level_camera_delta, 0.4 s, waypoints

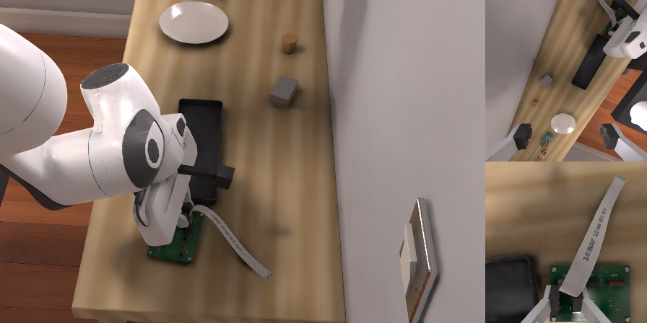R -38 961 800, 38 92 -6, -17 0 -99, 14. L 49 665 1049, 7 99 -9, -91 2 -41, 80. Camera 987, 4 72 69, 100 -6 0

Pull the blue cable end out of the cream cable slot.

R500496500500500500486 L500500500
